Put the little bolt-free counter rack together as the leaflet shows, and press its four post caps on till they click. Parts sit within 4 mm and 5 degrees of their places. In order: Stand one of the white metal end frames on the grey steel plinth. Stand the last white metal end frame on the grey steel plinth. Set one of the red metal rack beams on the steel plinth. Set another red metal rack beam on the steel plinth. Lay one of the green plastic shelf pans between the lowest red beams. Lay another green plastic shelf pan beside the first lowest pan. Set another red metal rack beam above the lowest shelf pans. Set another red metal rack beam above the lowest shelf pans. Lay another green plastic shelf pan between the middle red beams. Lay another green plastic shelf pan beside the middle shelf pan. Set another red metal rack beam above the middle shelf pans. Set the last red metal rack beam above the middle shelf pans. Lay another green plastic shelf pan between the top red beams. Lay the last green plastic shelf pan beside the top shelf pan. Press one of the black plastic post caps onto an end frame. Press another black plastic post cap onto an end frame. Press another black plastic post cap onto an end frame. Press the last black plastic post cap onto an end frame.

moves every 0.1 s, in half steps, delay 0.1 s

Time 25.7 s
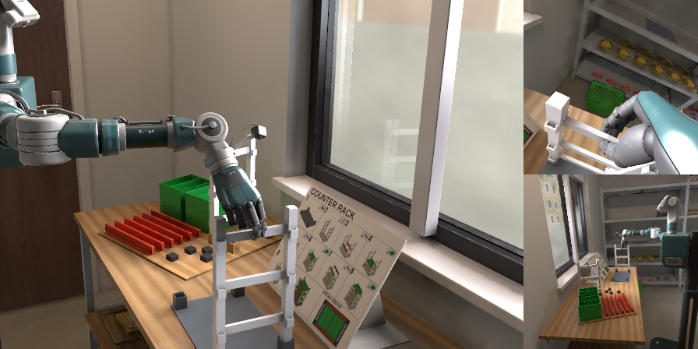C517 R500622518523597509540499408003t516537624i524554626m507555625r490543556l478542551e396573520

R494516502
hold
hold
hold
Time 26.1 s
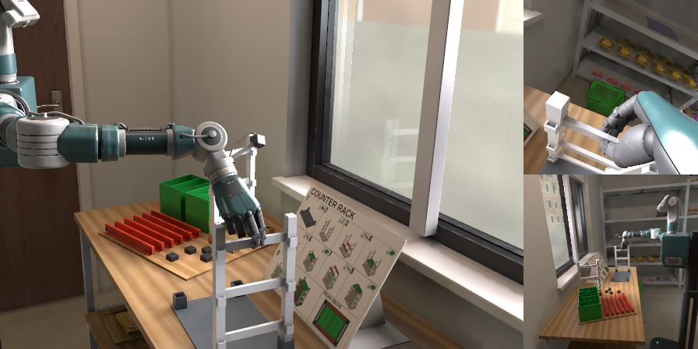C517 R500625519523597509540499408003t516537624i524554626m507555625r490543556l478542551e396574519

Rt501509497i499495498m499496498
R498498502t500499500i500499500m500499500
R498496502i500501500m500501500
R498492502t500499500i500502500m500502500
R496474504t500499500i500503500m500503500
R496452504t500498500i500503500m500503500e498482502
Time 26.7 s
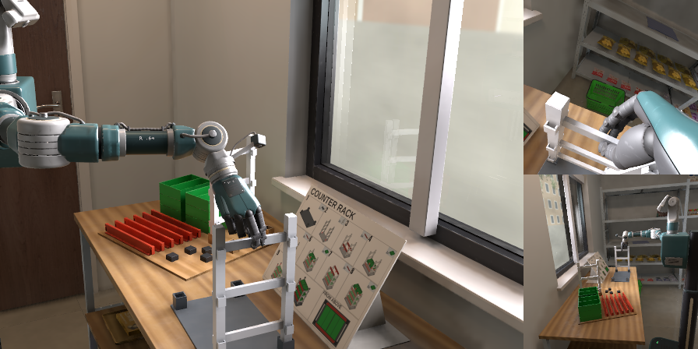C517 R500625518523597509540499408007t515534625i524556626m507556625r490543556l478542551e396574519

R494438510498496498500t500493500i500509500m500508500r500499502l501498502
R493440518496490498500t500492500i500510500m500509500r500498506l500499503
R493460540494478496500t500494500r500499505l501498506
R490482564488466492500t500498500l500499504
